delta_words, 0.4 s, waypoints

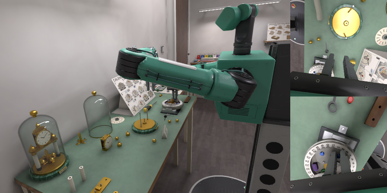R 193 463 1204, 0 100 0, 100 0 9, 10. L 14 308 985, 1 100 0, -91 1 42, 24. Base. Camera 1383, -2 34 94, 100 7 0

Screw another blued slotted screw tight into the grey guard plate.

R down 1 cw 4 close 9 L right 0 tipaway 0
